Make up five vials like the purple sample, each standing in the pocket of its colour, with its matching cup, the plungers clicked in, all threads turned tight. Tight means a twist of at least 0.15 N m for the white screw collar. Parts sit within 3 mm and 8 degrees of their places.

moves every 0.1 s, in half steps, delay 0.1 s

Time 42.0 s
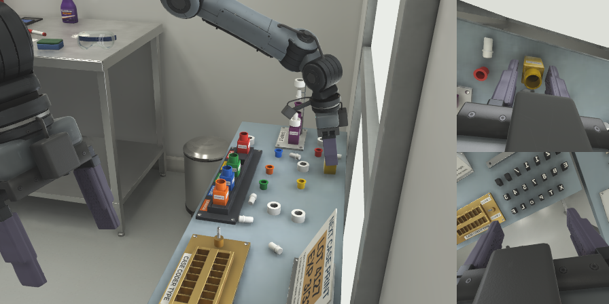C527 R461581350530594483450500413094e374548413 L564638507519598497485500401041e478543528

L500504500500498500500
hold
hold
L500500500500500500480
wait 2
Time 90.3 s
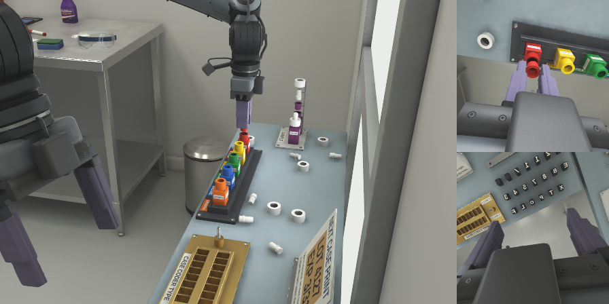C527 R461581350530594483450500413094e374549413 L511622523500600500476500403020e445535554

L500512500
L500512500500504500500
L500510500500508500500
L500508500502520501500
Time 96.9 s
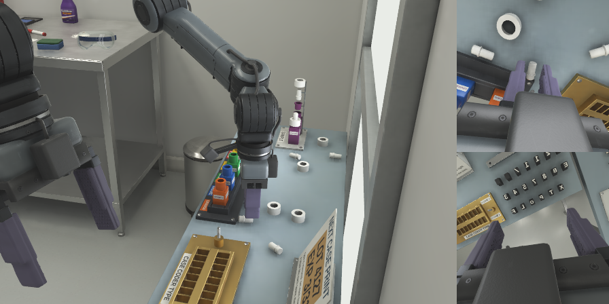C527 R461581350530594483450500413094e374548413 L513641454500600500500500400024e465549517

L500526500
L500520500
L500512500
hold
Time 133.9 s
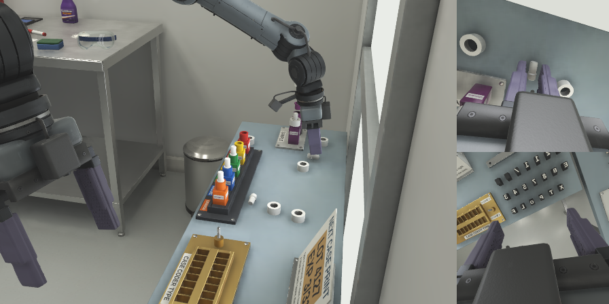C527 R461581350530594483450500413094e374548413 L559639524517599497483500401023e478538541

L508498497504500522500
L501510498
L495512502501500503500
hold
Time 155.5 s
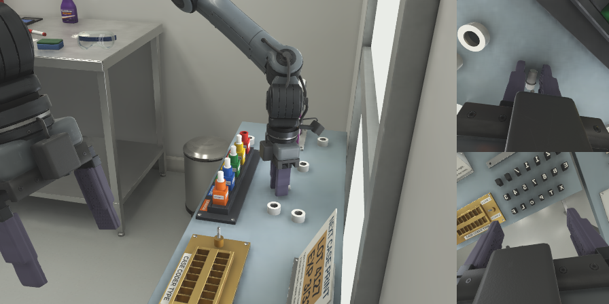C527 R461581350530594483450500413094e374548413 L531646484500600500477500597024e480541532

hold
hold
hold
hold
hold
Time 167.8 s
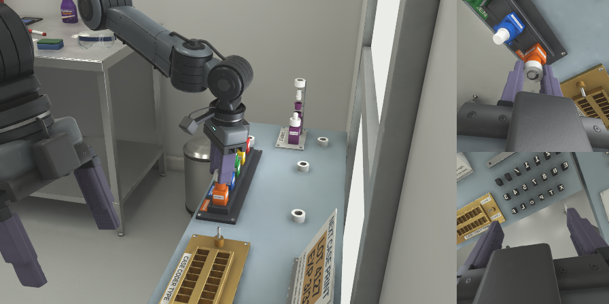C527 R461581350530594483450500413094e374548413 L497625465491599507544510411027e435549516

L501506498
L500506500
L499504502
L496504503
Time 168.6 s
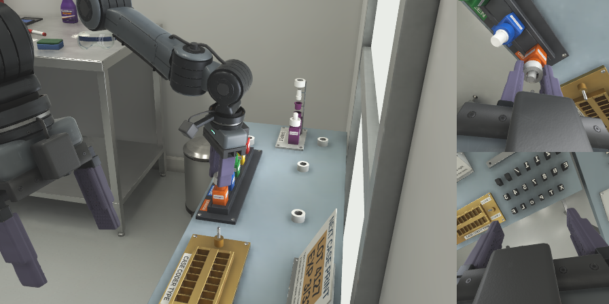C527 R461581350530594483450500413094e374548413 L497628465491599507544510411027e435549515

hold
hold
L500502500494500495500
L500504500490500488500
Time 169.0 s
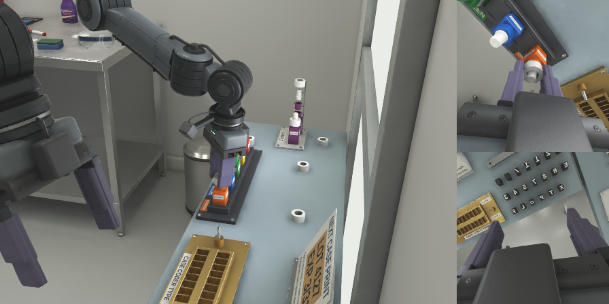C527 R461581350530594483450500413094e374548413 L497628465492599506544509411027e433549515

L499508502490500488500
L502508501493504492500
L500506500497528496500
L500506500499556497500
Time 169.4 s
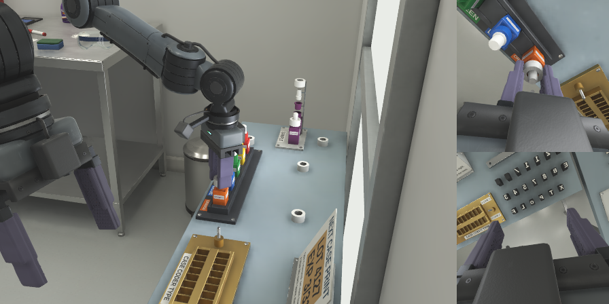C527 R461581350530594483450500413094e374548413 L497629465499600500543501410027e428548514

L500506500498580499500
L500506500498598499500
L500506500498604499500
L500506500500604500500
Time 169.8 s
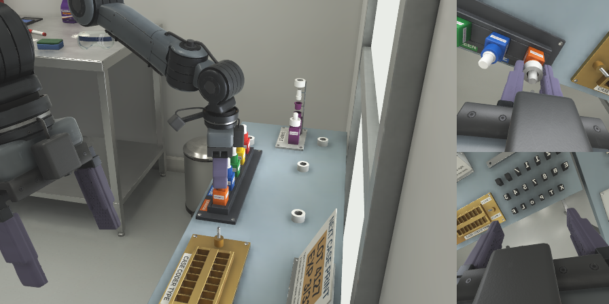C527 R461581350530594483450500413094e374548413 L497629465500600500478500402027e431548521

L501504498500604500500
L498504499498604499500
L498504499498604499500
L499504497500604500500
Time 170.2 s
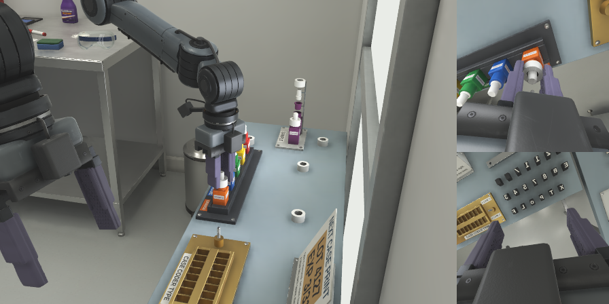C527 R461581350530594483450500413094e374548413 L497629465500600501421501438027e436548525

L499504497499604502500e546500520
L498504499499604502500
L498504499499606502500
L498504499500606500500
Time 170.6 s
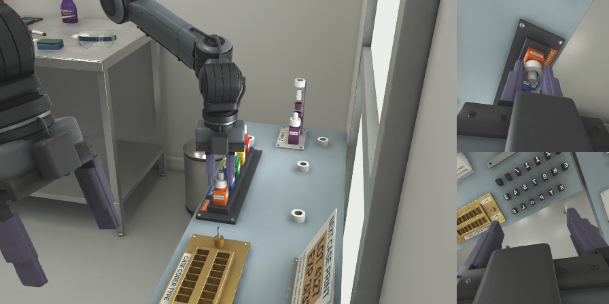C527 R461581350530594483450500413094e374548413 L498629465501600500402501522027e448547531

L498504499500604500500
L498504499499604502500
L498504499499604502500e570484516
L497504501500604500500
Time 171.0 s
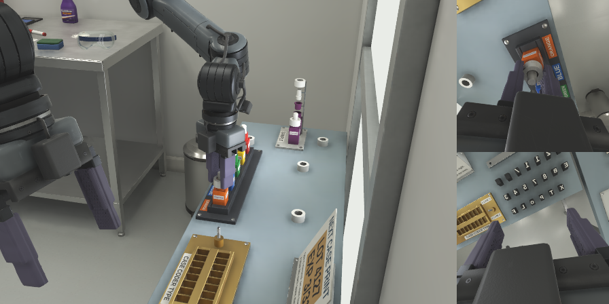C527 R461581350530594483450500413094e374548413 L498629465501600500439501579027e460545535

L497504501500604500500
L497502501502604501500
L499502502502604501500e562478503
L499502502500604500500
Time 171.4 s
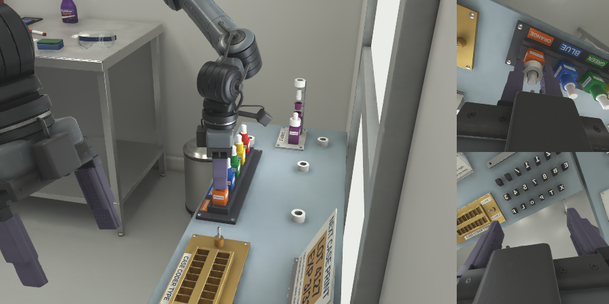C527 R461581350530594483450500413094e374548413 L497629465501600500513500599027e476540537

L499502502500604500500
L499502502502602501500
L499502502502602501500e541480494
L499502502500602500500
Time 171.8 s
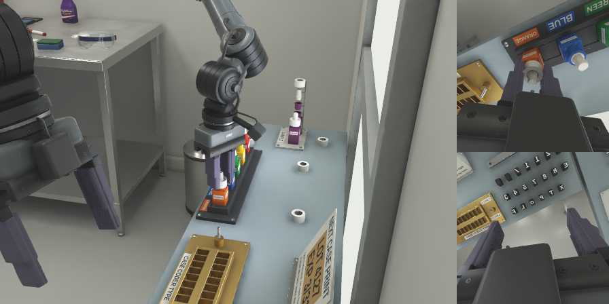C527 R461581350530594483450500413094e374548413 L497629465500600500580500560027e488535537

L499502502500602500500
L499502502502600501500
L499502502502588501500
L499502502500570500500
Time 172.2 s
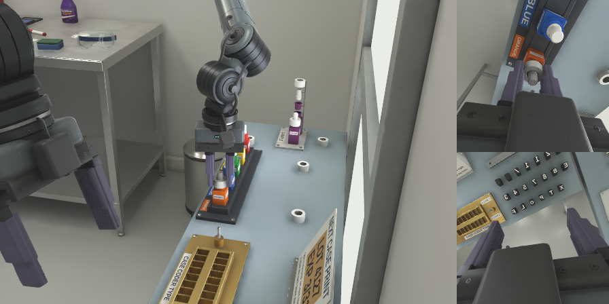C527 R461581350530594483450500413094e374548413 L497629465500600500599500486027e497530536

L501502503500538500500
L500502500500512500500
hold
hold
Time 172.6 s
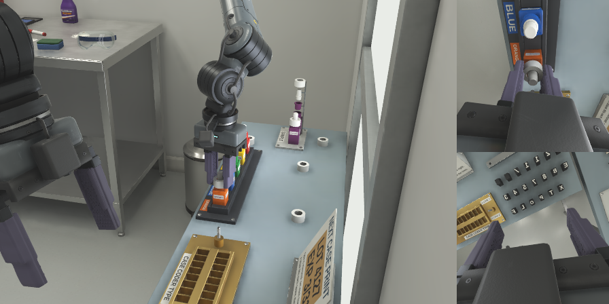C527 R461581350530594483450500413094e374548413 L497629465500600500589500454027e500528535

L500502500500498500510
L500502500500498500509
hold
L500500500
L501498498500494500500
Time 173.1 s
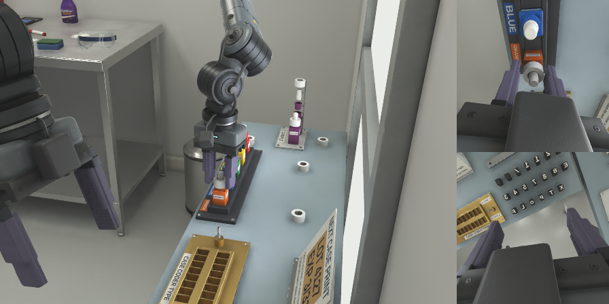C527 R461581350530594483450500413094e374548413 L497630465500600500589500455036e500528535

L501500498500472500500e485510503
L500500500500446500500
L497500501500422500500
L500500500500406500500
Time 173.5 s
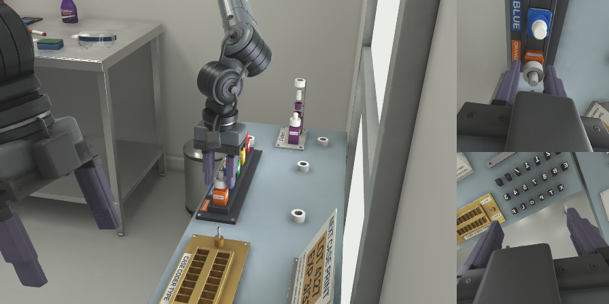C527 R461581350530594483450500413094e374548413 L497630465500600500597500475036e498530536

L500500500500400500500
L500500500500400500500e457524505
L501500498500400500500
L500500500500400500500
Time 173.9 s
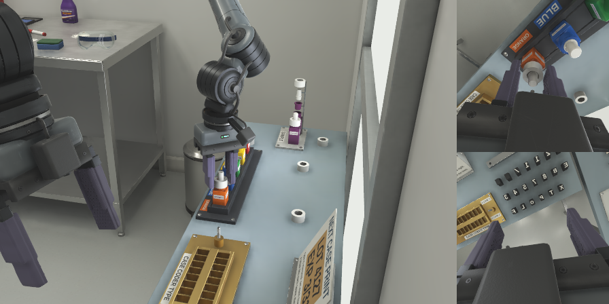C527 R461581350530594483450500413094e374548413 L497629465500600499588500547036e490534538

L500500500500402500500
L500500500500402500500e445526498
L500500500501400498500
L498500499501400498500
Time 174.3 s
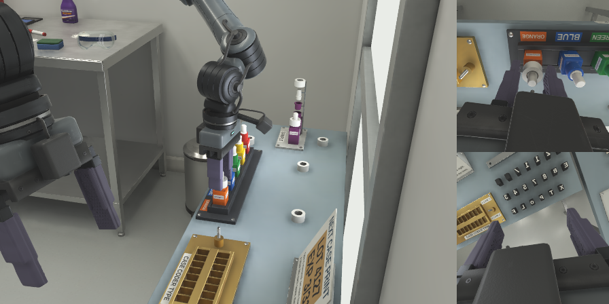C527 R461581350530594483450500413094e374549413 L497629465500600499522501598036e476541538

L501500498500400500500
L500500500500402500500e430520484
L500500500500402500500
L498502499500400500500
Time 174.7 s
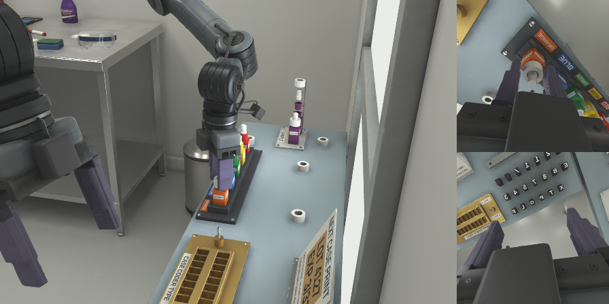C527 R461581350530594483450500413094e374548413 L497629465500600500448500585036e460545535

L500500500500400500500
L500500500500402500500
L500500500501402498500
L501500498501402498500
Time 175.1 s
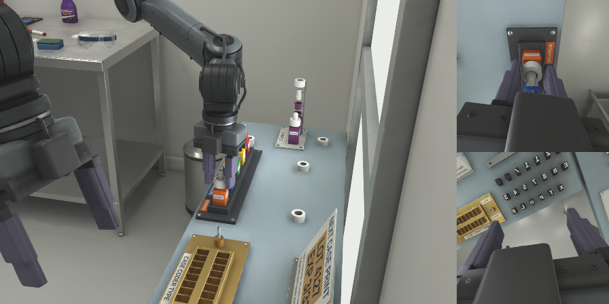C527 R461581350530594483450500413094e374548413 L497630465500600500406500534036e449547531

L501500498500402500500
L500498500500402500500
L500498500500402500500
L502500501501404498500
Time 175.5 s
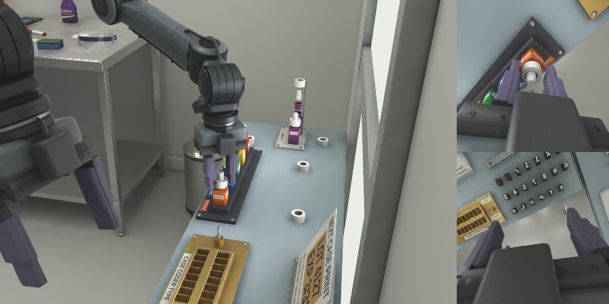C527 R461581350530594483450500413094e374548413 L497629465500600500409500459036e439548527

L501500498501416498500
L500500500500434500500
L500500500500464500500
hold
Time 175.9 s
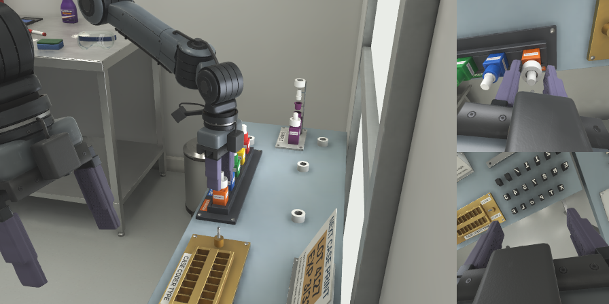C527 R461581350530594483450500413094e374548413 L497629465500600500452500412036e433547523

hold
L500500500500500500479
hold
hold
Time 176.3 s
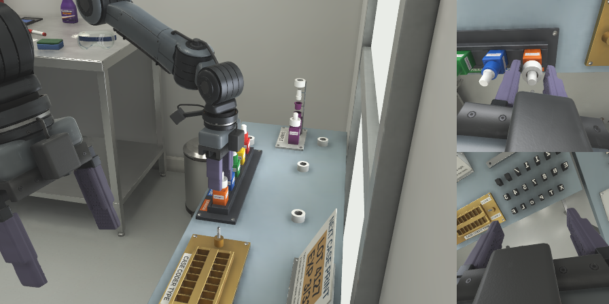C527 R461581350530594483450500413094e374548413 L497629465500600500457500410036e433547523

hold
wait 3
L500502500
L500504500500504500500
L500504500500528500500
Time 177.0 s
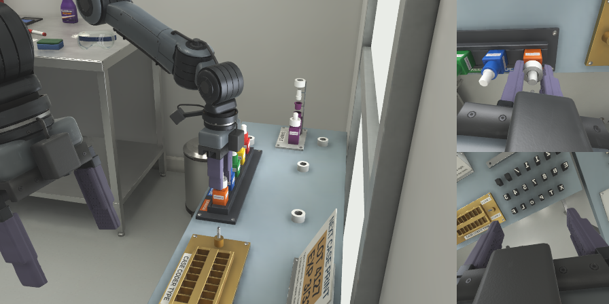C527 R461581350530594483450500413094e374548413 L497629465500600500456500410027e433547523

L500504500500556500500
L500504500500578500500
L500504500500594500500
L500504500500600500500
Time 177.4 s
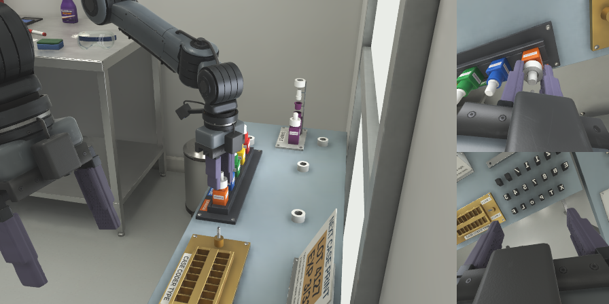C527 R461581350530594483450500413094e374548413 L497630465500600500426500432027e436547525

L500504500500602500500
L500504500500602500500
L498504499500602500500
L498504499500602500500
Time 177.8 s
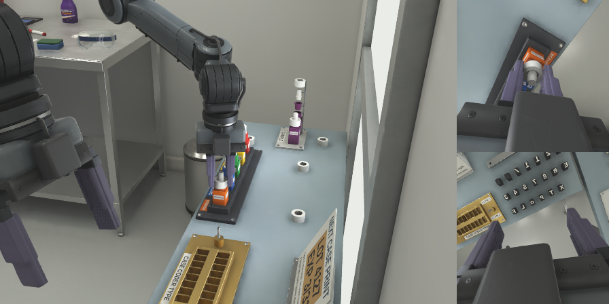C527 R461581350530594483450500413094e374548413 L498630465500600500401500511027e448547530

L498504499500602500500
L498504499499602502500
L498502499499602502500
L498502499500602500500
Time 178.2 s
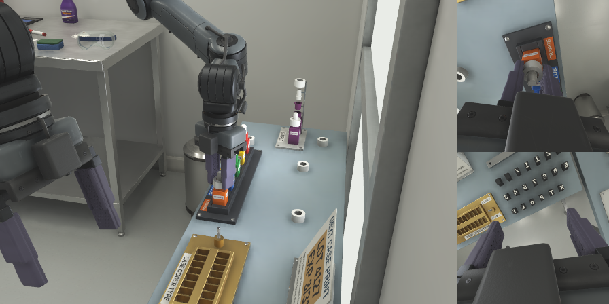C527 R461581350530594483450500413094e374548413 L498630465500600500429500571027e459546534

L498502499500602500500e569480516
L498502499499600502500
L497502501499600502500
L497502501499600502500
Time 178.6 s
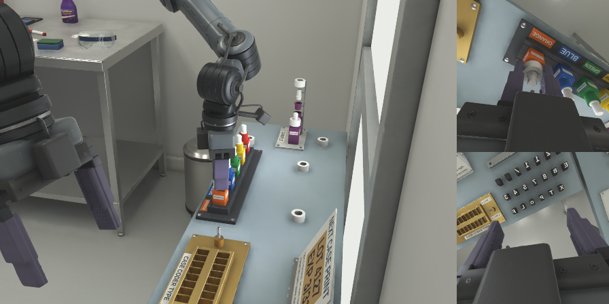C527 R461581350530594483450500413094e374549413 L498630465501600500500500600027e474541537

L497502501500600500500e549478501
L497502501500600500500
L497502501500598500500
L499502502501598503500
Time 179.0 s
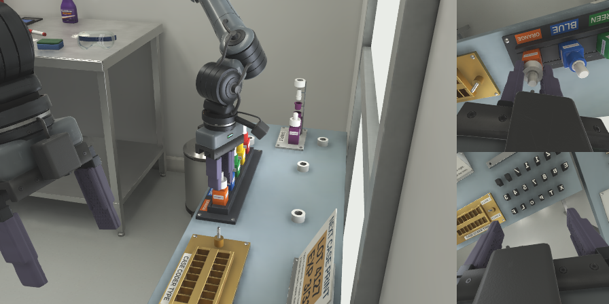C527 R461581350530594483450500413094e374548413 L497630465501600499576500565027e489534538

L499502502501600503500
L497502501502600501500e534482491
L497502501500598500500
L498502499500588500500
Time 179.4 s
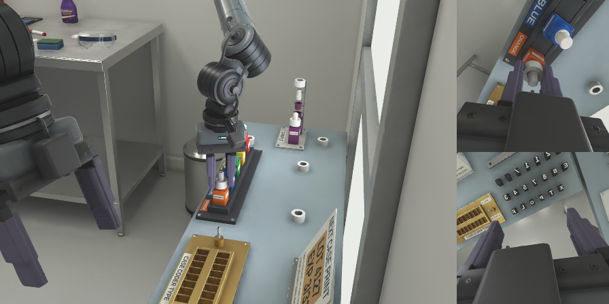C527 R461581350530594483450500413094e374548413 L497630465500600500600500496028e497530536

L498500499500572500500
L498500499500542500500
hold
hold
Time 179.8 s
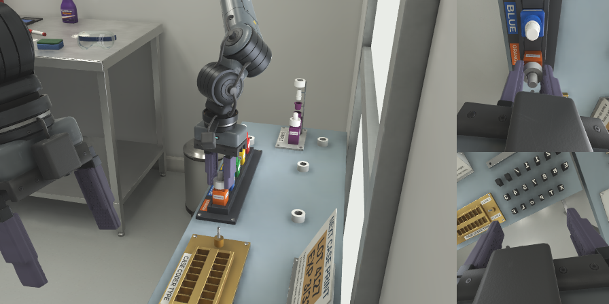C527 R461581350530594483450500413094e374548413 L498630465500600500590500457027e501528535

L498500499499504502510
L498500499499504502509
hold
hold
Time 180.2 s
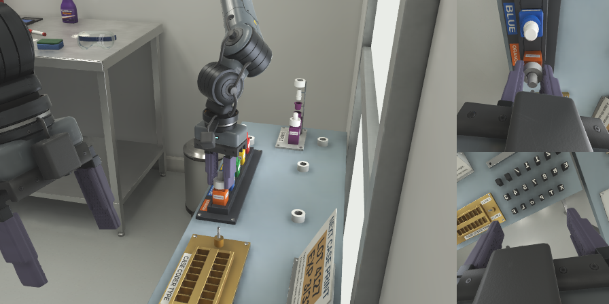C527 R461581350530594483450500413094e374548413 L498630465500600500590500457027e501528535

hold
hold
L503498499
L500484500
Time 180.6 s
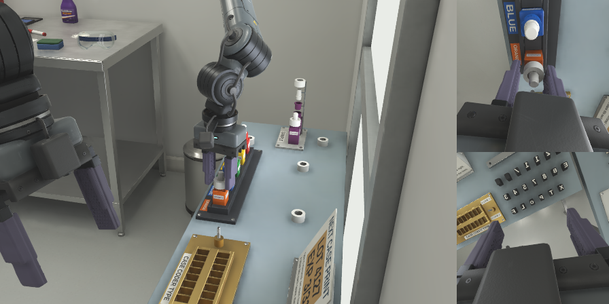C527 R461581350530594483450500413094e374548413 L497630465500600499589500455036e501528535

L502468501500498500504
L510454498500480500500
L521450495500456500500
L533464493502430501500e494506499
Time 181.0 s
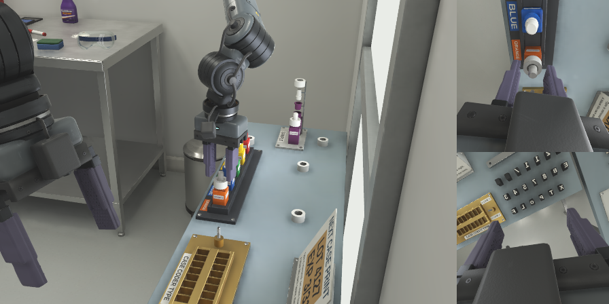C527 R461581350530594483450500413094e374548413 L499622465500600499594500465036e502526536

L543482491502406501500
L543494491500396500500
L542498493500394500500
L540500492500394500500
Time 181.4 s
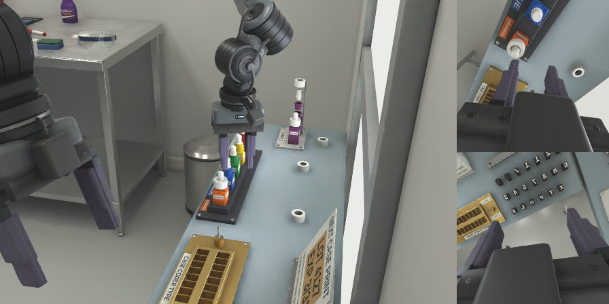C527 R461581350530594483450500413094e374548413 L507618463500600499597500525040e500528535

L537500490501396498500
L533502493501396498500e480522483
L533504493500394500500e478522482
L532506494500394500500e481520481
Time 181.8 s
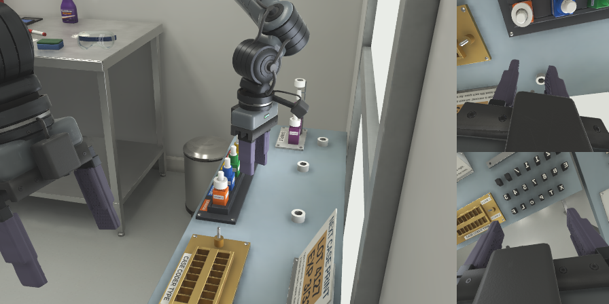C527 R461581350530594483450500413094e374548413 L516618461500600500539500592040e496533531

L533506493500394500500e482520479
L532508494500396500500e481520476
L532508494500396500500e480520474
L531510492501394498500
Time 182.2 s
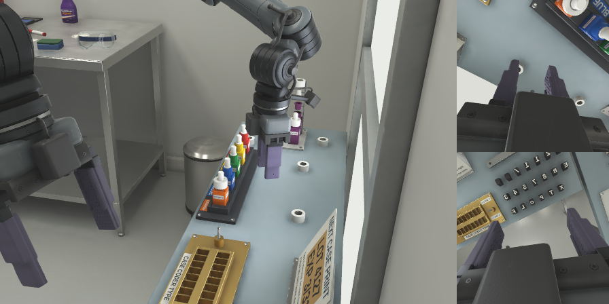C527 R461581350530594483450500413094e374548413 L523620460500600500460500592040e491538526

L531512493501394498500
L531514493500396500500
L531516493500396500500
L529518492500396500500
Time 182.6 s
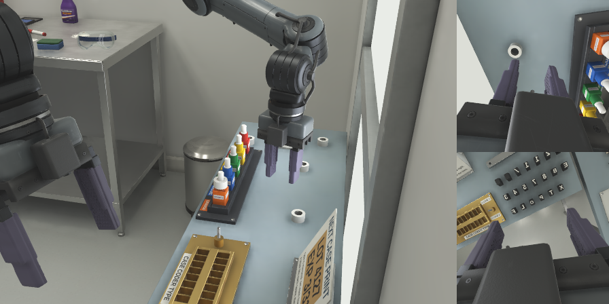C527 R461581350530594483450500413094e374548413 L529622459500600500410500543040e488541521

L528522494500396500500
L527530496501396498500
L522536496501396498500
L515542497501400498500
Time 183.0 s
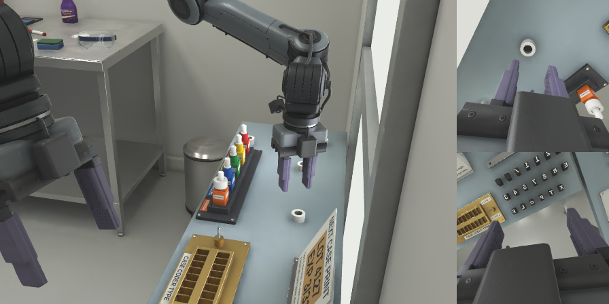C527 R461581350530594483450500413094e374548413 L536629457500600500410500455040e482545512

L510546498501408498500
L505542498499438497500
L503532499499470497500
L503516499500488500500
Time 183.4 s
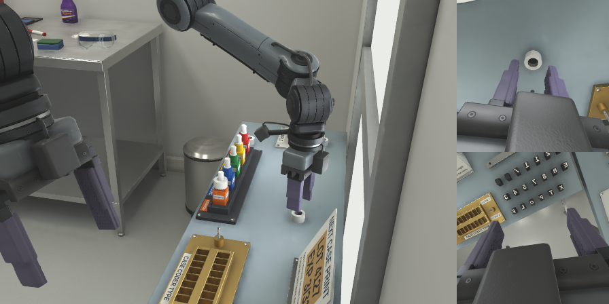C527 R461581350530594483450500413094e374548413 L538638457500600501449500414040e479546509

L501504498
hold
hold
L500508500
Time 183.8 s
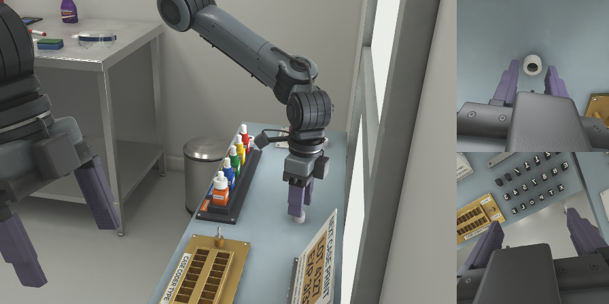C527 R461581350530594483450500413094e374548413 L538639457499600500452500412040e479546508

L500514500
L499520502
L498522499499500497500
L500516500
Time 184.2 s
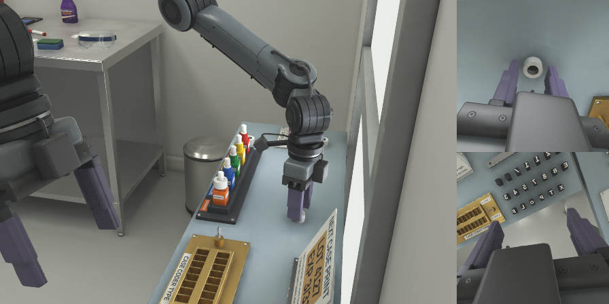C527 R461581350530594483450500413094e374548413 L538642457499600500452500412040e480546507

L500510500
hold
hold
L498500499500502500475
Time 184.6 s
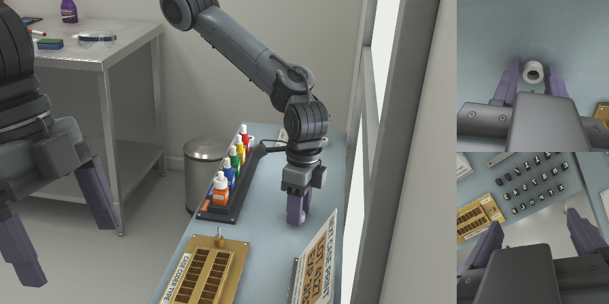C527 R461581350530594483450500413094e374548413 L538645457501600500452500412040e481546507

hold
hold
hold
hold
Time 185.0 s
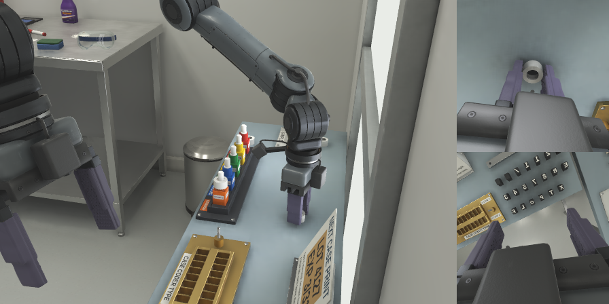C527 R461581350530594483450500413094e374548413 L538645457501600500451501413027e481546507

hold
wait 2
L500486500500496500500
L500466500500490500500
L495440502502472501500
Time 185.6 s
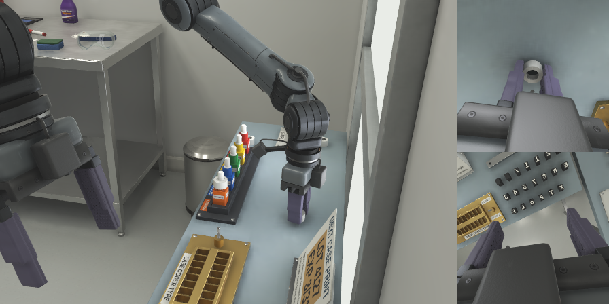C527 R461581350530594483450500413094e374548413 L538644457501600500452500412027e480546508

L486420506503452504500
L470416518503434504500
L454424532504420505500
L435438543506410505500
